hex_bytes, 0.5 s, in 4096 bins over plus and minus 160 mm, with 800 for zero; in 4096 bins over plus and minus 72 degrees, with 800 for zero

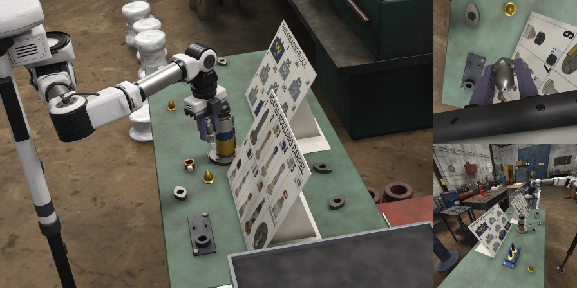R -112 958 1550, -1 100 1, 75 0 67, 29. Base. Camera 1166, -5 54 84, 100 10 0

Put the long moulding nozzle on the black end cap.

B43C7D6057FF8052D8FF8800800800
